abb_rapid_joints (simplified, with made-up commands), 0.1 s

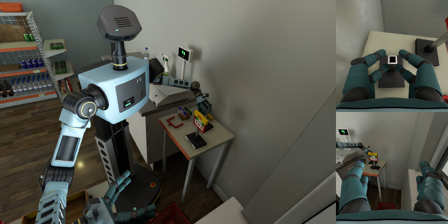R joints 5 38 31 94 122 -97 23, 430 -334 394, 29 95 -7, 96 -29 5, 112, tips 19 -66 131, 19 66 131, -19 66 131, -19 -66 131. L joints -41 38 43 96 98 -57 24, 361 515 137, 70 -30 -65, -37 -93 3, 26, tips 19 22 131, 19 -20 131, -19 -14 131, -19 14 132. Torso joints 810. Base. Camera 606 -491 865, -40 69 -60, 84 54 5
T_ROB_R: MoveAbsJ [4.7,38.4,31.0,94.4,122.3,-97.4,23.5], v10, fine, tool0;
T_ROB_R: g_MoveTo 111.7;
T_ROB_R: Set_thumb [18.6,-65.8,131.2];
T_ROB_R: Set_index [18.6,65.7,131.2];
T_ROB_R: Set_middle [-18.6,65.7,131.2];
T_ROB_R: Set_ring [-18.6,-65.7,131.2];
T_ROB_L: MoveAbsJ [-41.2,38.2,42.6,95.5,98.0,-57.1,24.1], v10, fine, tool0;
T_ROB_L: g_MoveTo 25.6;
T_ROB_L: Set_thumb [18.6,21.6,131.0];
T_ROB_L: Set_index [18.6,-20.2,131.0];
T_ROB_L: Set_middle [-18.6,-13.5,131.0];
T_ROB_L: Set_ring [-18.6,13.9,131.5];
Set_torso [809.6];
Set_base [0.0,0.0,0.0];

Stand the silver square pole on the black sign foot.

T_ROB_L: MoveAbsJ [-39.6,37.7,40.6,93.1,97.9,-56.4,21.8], v100, fine, tool0;
T_ROB_L: g_MoveTo 25.7;
T_ROB_L: Set_thumb [18.5,21.2,131.4];
T_ROB_L: Set_index [18.6,-19.9,130.5];
T_ROB_L: Set_middle [-18.6,6.9,121.9];
T_ROB_L: Set_ring [-18.6,-7.0,122.3];
